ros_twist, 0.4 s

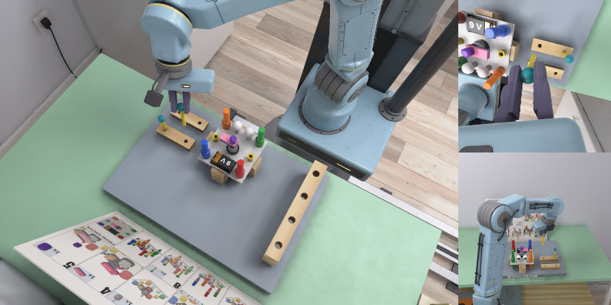R 432 -266 219, 31 14 -94, 43 -90 1, 14. Camera 713 26 852, -35 -20 -91, -51 86 1

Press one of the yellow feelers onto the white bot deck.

twist: {linear: {x: -0.030, y: 0.191, z: 0.051}, angular: {x: 0.00, y: 0.00, z: 0.00}}
gripper: {position: 0.000}
